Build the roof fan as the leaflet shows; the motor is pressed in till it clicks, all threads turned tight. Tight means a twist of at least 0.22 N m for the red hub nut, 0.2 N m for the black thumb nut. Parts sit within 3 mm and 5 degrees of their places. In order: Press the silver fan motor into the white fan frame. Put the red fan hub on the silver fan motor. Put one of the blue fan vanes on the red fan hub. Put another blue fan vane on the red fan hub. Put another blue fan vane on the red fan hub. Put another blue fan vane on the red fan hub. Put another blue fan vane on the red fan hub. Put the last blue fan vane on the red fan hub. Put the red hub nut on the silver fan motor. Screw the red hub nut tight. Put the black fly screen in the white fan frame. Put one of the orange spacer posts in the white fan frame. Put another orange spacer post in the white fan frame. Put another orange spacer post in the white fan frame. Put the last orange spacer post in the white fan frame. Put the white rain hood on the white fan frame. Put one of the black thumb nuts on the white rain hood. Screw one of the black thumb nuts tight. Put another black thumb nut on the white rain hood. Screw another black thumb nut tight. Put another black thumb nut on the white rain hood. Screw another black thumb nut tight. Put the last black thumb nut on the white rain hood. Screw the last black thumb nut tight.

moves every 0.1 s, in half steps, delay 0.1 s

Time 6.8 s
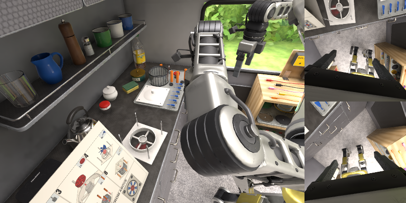C541 R584589396500600500571500571110e647546429 L529588352500600500570500571110e516546282

hold
R500496500 L500496500
R500484500e500484500 L500484500e500484500
R500468500e500466500 L500468500e500466500
R500454500e500456500 L500454500e500456500
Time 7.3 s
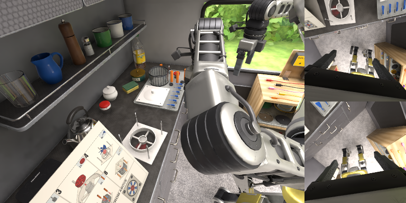C541 R584586396500600500571500571110e647544429 L529586352500600500570500571110e516545282

R500448500e500454498 L500448500e502454502
R500450500e500456498 L500450500e502456502
R500456500e500460500 L500458500e500460500
R500462500e500460500 L500462500e500460500
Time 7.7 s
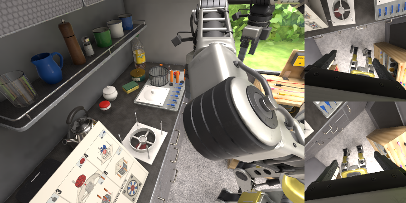C541 R584575396500600500570500571110e647534428 L529575352500600500570500571110e517535282

R500462500e500460500 L500462500e500460500
R500460500e500460500 L500460500e500460500
R500460500e500460500 L500460500e500460500
R500466500e500462502 L500466500e498462500
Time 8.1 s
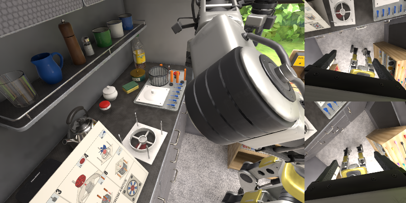C541 R584567396500600500570500571110e647526428 L529566352500600500570500571110e517526282

R500478500e500468504 L500478500e496468498
hold
hold
hold
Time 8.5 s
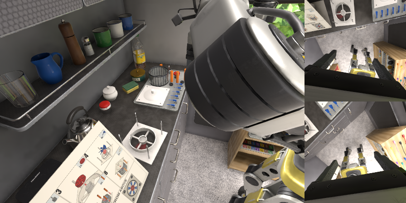C541 R584563396500600500571500571110e647519429 L529563352500600500570500571110e516520282

hold
hold
hold
R501504510
R503516532498502502500
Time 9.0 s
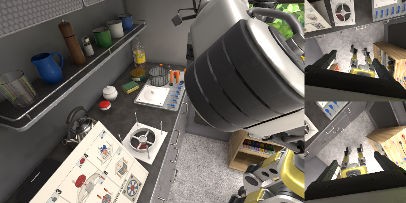C541 R584563396500600500571500571110e647519429 L529562352500600500570500571110e516520282

R505530558498506504500
R511546581499508506500
R522562596499510506500
R535576605498512504500
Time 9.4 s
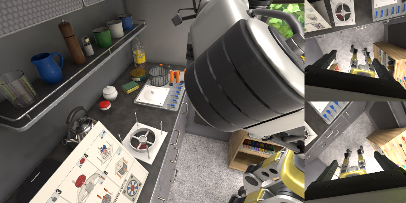C541 R585569407497600499573503568110e653526434 L529562352500600500570500571110e516520282

R549588606500512500500
R560594597502510498500
R569594583504508496500
R570584566504508496500
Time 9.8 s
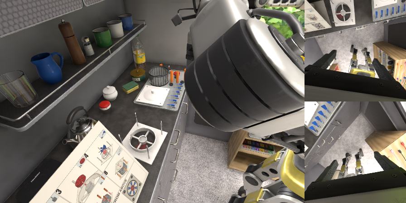C541 R595588430496600498578504562110e668541439 L529562352500600500570500571110e516520282

R560568549502506496500
R547550530502504496500
R527528516502502496500
R508510505
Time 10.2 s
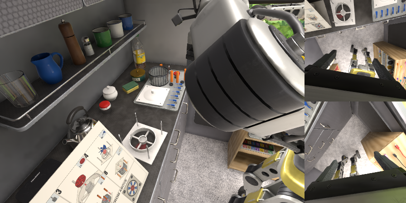C541 R608603441499600500581501558110e680551438 L529562352500600500570500571110e516520282

hold
hold
R500498500
hold
hold
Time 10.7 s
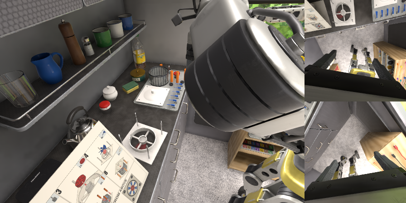C541 R609605442500600500581500558110e681551438 L529562352500600500570500571110e516520282

L500502502
L496510504502502502500
L489524511504504502500
L481540518506508503500
L478556524508512505500e477536508
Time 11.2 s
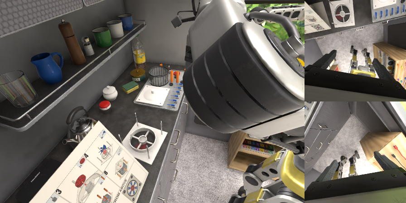C541 R609604442500600500581500558110e681551438 L528565353499600502571499570110e515521282

L476568530511514507500e473546508
L475580534515518509500e472552506
L477586536519522508500e472558500
L485592535521526510500e472566498
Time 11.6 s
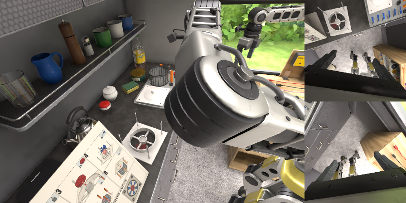C541 R609604442500600500581500558110e681551438 L523579359495599510579498562110e510530284

L491594533521528510500e476570496
L501590532523530510500e479572488
L510584529527532510500e485572485
L520578524527532510500e488570481
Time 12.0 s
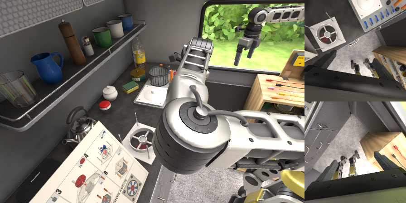C541 R609605442500600500581500558110e681551438 L521600367491596527590496543110e505545283

L528568520527532508500e494564480
L535556515527532508500e498560476
L539544509527530508500e500554474
L539534505523528506500e504544474
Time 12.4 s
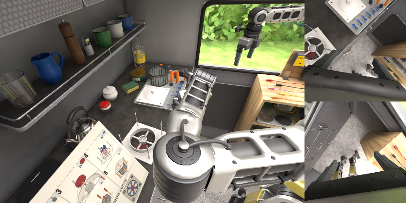C541 R609605442500600500581500558110e681551438 L526615372494588547598496519110e503559279

L538524503520524504500e504536476
L534516501516520503500e504528480
L528512498512514503500e505522486
L518508499508510503500e503516490
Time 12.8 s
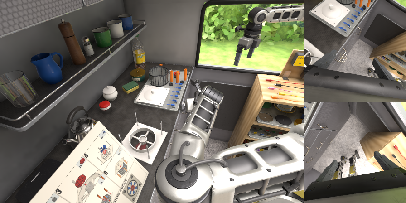C541 R609604442500600500581500558110e681551438 L535620372501579561600499500110e504568274

L508504499
L502500500502502500500
hold
hold
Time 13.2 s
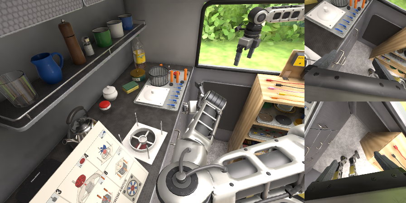C541 R609604442500600500581500558110e681551438 L537621372503577564600500495110e505570272

hold
B506500506
B519500517
L498502502 B534501530
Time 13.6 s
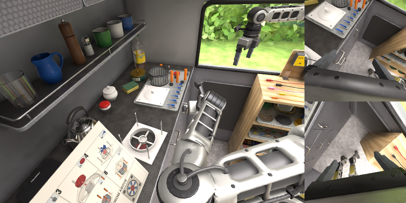C541 R607604443500600501581500559110e680551439 L536621372502576564600501497110e504570272

L494504502 B546502541
R494502500 B554502549
B557503552
R498500500 B556503551
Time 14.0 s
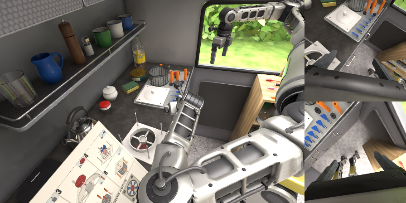C541 R575604453500600500572500569110e652551456 L514621374494577564600500510110e497570271

B550502545
B540501536
B526501524
L504498500 B511501512
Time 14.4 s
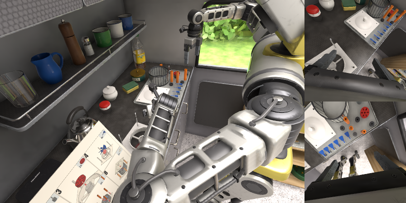C541 R542605459500600500563500578110e616551473 L492622373486577563598500522110e488570268

R506498500 B501500508
B498500515
R502500500 B499500527
R496500498 B500500540
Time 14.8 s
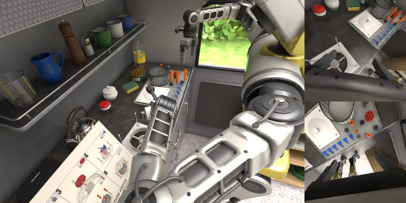C541 R538604458500600500560500580110e608551475 L491621369483577562597500526110e489570265

B500500551
L500500498 B501500560
R500500498 B501500567
B500500572
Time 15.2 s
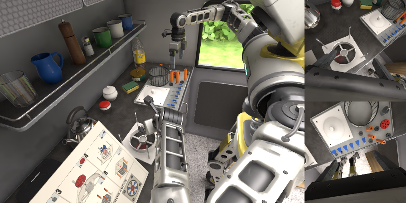C541 R520604447500600500546500589110e589551477 L488621352473577558591500541110e502570251

B500500575
B500500576
B500499576
R498500500 L500500500 B500500573
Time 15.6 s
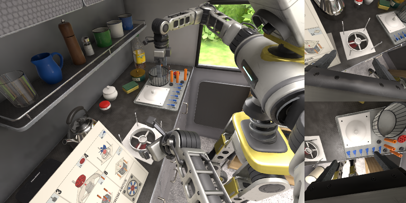C541 R499604429500600500524500597110e560551473 L489621329461577551579500561110e526570234

L502500500500498500500 B500500567
R500500500 B500500559
L500500500500500500500 B500500551
B500500541
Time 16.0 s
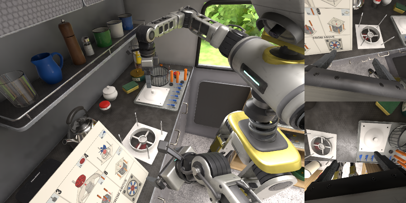C541 R484604409500600500505500600110e534551464 L495622310451577542565500576110e551570223

R500500502 L498500500 B500500530
L498500502 B500500518
R502500502
R502500502
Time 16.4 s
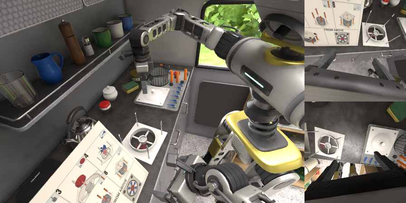C541 R480604401500600500497500600110e523551458 L498622302448576538559500581110e563570220

L500500502
hold
hold
R503502510500500500460
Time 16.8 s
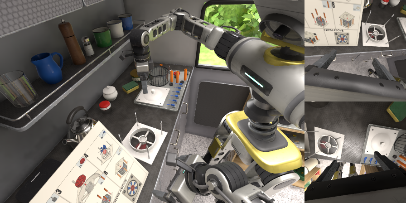C541 R480604401500600500497500600110e524551459 L498621303448577538559500581110e563570220

R508506523500500500460
R516510543500500500460
R523514560500500500464
R529516578
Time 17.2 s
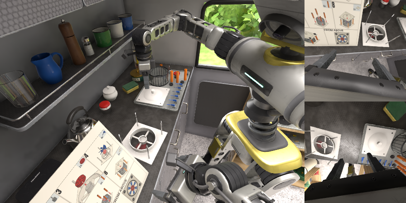C541 R482606408500600500497500600055e528553462 L498622303448577538559500581110e563570220

R532520590
R534520595
R534520595
R534522594
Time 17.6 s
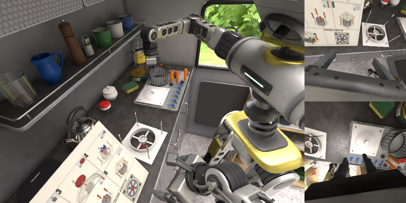C541 R489610428499600500497500600044e545561470 L498622303448577538559500581110e563570220

R534522594
R534520595e573538504
R534520595
R534522594
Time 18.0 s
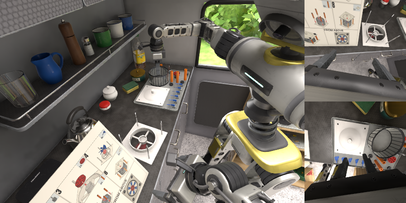C541 R496615449499600500497500600044e562569473 L498621303448577538559500581110e563570220

R534522595
R532520596
R534522595e538516493
R534520595
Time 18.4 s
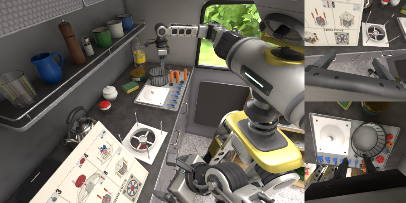C541 R503620470500600500497500600044e574573472 L498622303448577538559500581110e563570220

R534520595
R534520595
R534522594e510506497
R532522594
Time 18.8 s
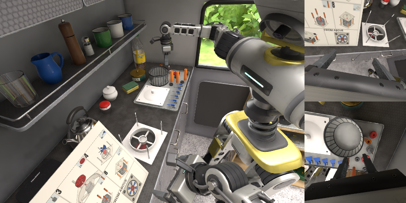C541 R511624491500600500497500600044e580575471 L498622303448577538559500581110e563570220

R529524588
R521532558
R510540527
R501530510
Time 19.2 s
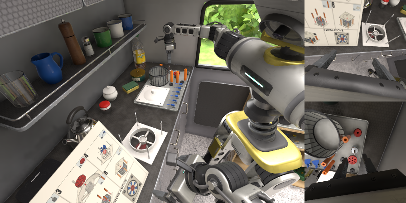C541 R516631506500600500497500600044e579575471 L498621303448577538559500581110e563570220

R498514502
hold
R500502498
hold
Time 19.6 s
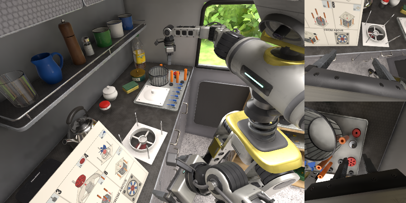C541 R516634507500600500497500600044e579575471 L498621303448577538559500581110e563570220

hold
hold
R486492499
R472484498
R462480497
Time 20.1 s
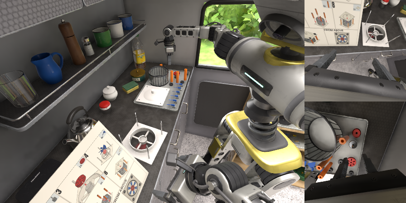C541 R515633507500600500497500600044e578575471 L498621303448577538559500581110e563570220

R464482499
R478492500
R494502500
R500504500
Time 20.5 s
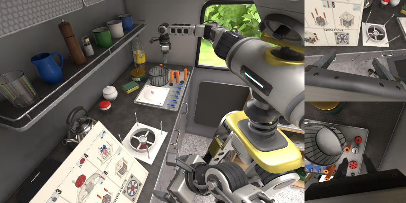C541 R508630506500600500497500600044e572573472 L498622303448577538559500581110e563570220

R500504500
hold
hold
hold
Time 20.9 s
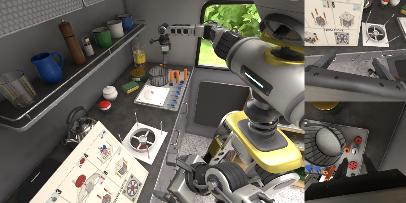C541 R508631506500600500497500600044e572573472 L498622303448577538559500581110e563570220

R502516500500500498500e500508498
R502534500
R500550500
R500560500
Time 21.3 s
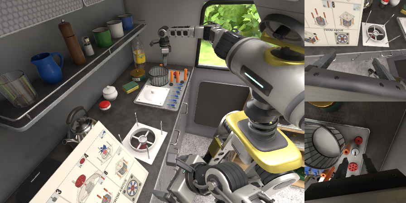C541 R508636506501600500497500600044e571574472 L498622303448577538559500581110e563570220

R500558500
R500550500
R500538500
R500526500
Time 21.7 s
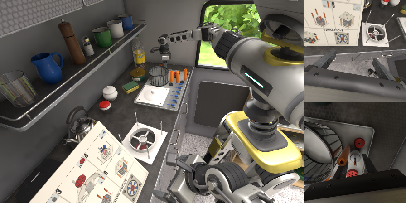C541 R509648506501600500497500600044e569574472 L498621303448577538559500581110e563570220

R500512502
hold
hold
R500500498500500500460
R500500498500500500460
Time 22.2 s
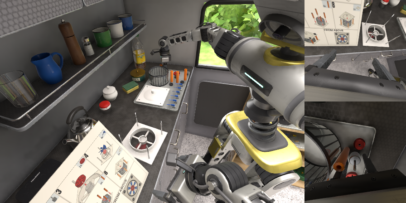C541 R508650507500600500497500600044e568574472 L498621303448577538559500581110e563570220

R500500500500500500461
hold
hold
hold
R500478500e512506497
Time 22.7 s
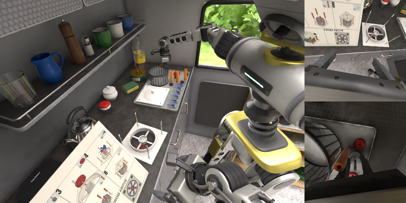C541 R508650506500600500497500600030e568574472 L498622303448577538559500581110e563570220

R500450500
R500424500
R500408498
R497406490
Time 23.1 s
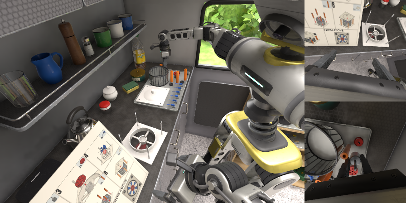C541 R508638506500600500497500600030e571574472 L498621303448577538559500581110e563570220

R496420480
R491456465e504502500
R488492449e508510497
R483504435e510508497
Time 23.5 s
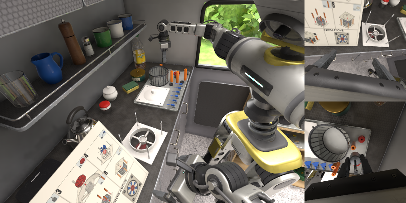C541 R507624500500600500497500600030e573573472 L498621303448577538559500581110e563570220

R482504425e504502500
R479502411e500502500
R474502400e494502500
R474500404
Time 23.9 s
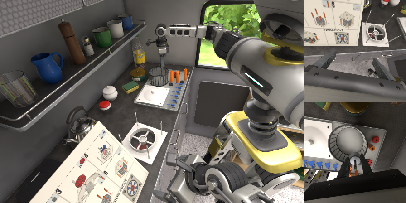C541 R503625483501600501497499600030e574574472 L498622303448577538559500581110e563570220

R479500413
R482502427
R485502437
R482506427
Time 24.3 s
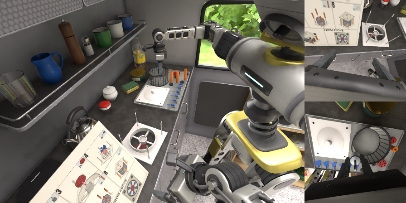C541 R499625465501600501497499600030e571572472 L498621303448577538559500581110e563570220

R477510412e458492502
R474510400
R473510396
R475514396
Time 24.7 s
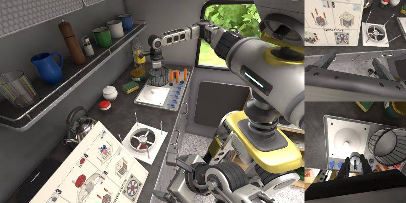C541 R494627445500600501497499600030e562570473 L498621303448577538559500581110e563570220

R475514396
R473512396
R473512396
R473512396
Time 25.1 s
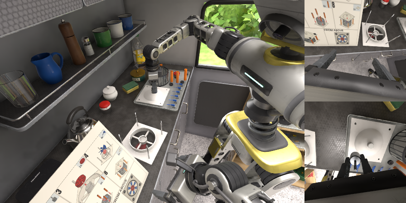C541 R488631422501600501497499600030e544563470 L498621303448577538559500581110e563570220

R473512396e404468452
R473512396e402470438
R473512396
R473512398
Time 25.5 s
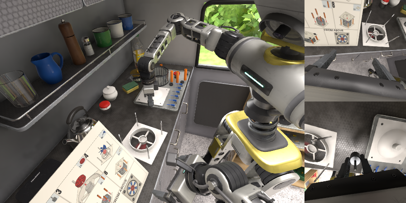C541 R483634399501600501497499600030e522556458 L498622303448577538559500581110e563570220

R473512396
R473514396
R473512398e439502413
R476510406e451500418
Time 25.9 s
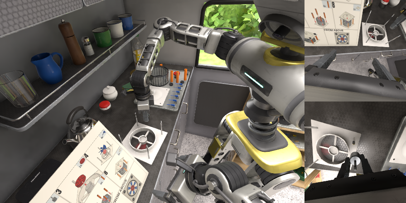C541 R478637376501600501497499600030e505555440 L498621303448577538559500581110e563570220

R479510415e461502423
R485508435
R488504457
R494504478
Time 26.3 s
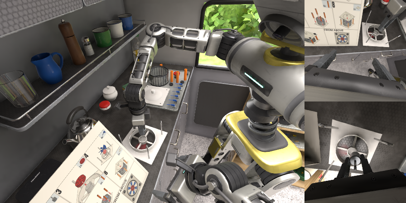C541 R474639360500600500497500600030e496556423 L498622303448577538559500581110e563570220

R498506494
R500506500
hold
hold
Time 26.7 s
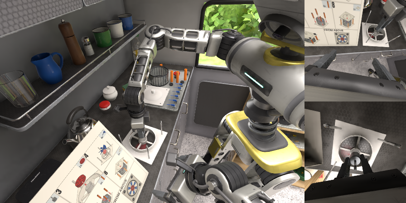C541 R473640358500600500497500600030e495557421 L498621303448577538559500581110e563570220

hold
R500510502
R500520502
R500524502
R500524500
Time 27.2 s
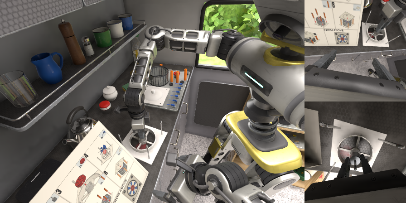C541 R473642358500600500497500600030e495559421 L498622303448577538559500581110e563570220

R500518500
R500512500
R500512500
R500514500
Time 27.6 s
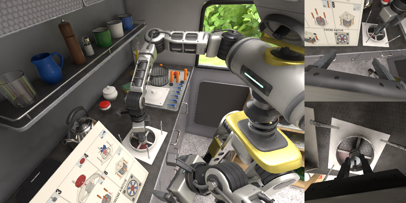C541 R473646358500600500497500600030e495561420 L498622303448577538559500581110e563570220

R500516502
R500516500
R500518500
R500526500
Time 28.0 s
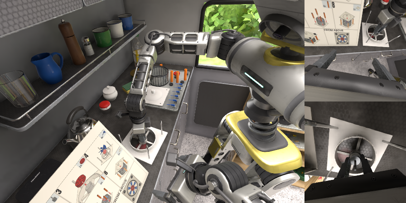C541 R473649358500600500497500600030e495562419 L498621303448577538559500581110e563570220

R500534502
R502540502
R500546502
R502548502
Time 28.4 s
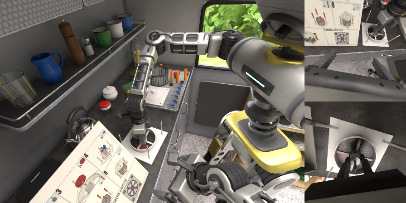C541 R473649358499600500497500600031e495563419 L498621303448576538559500581110e563570220

R502544502
hold
hold
R502534502e497506492
